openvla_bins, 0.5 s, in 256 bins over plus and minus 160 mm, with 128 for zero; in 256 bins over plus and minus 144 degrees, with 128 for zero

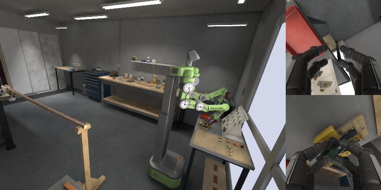R 773 325 1472, -37 76 53, -87 -8 -49, 19, tips 19 -17 146, 18 18 146, -18 8 143, -18 -9 143. L 1026 178 1727, -9 95 32, 88 -7 46, 26, tips 18 21 146, 18 -21 147, -18 -21 147, -18 21 147. Base. Camera 766, 8 -94 -32

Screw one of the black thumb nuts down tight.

140 132 128 112 170 149 8 128 128 128 128 128 128 128 128 128 128 128 128 128 128 128 128 128 128 52 128 128 128 128 128 128 128 128 128 128 128 128 128 128 128
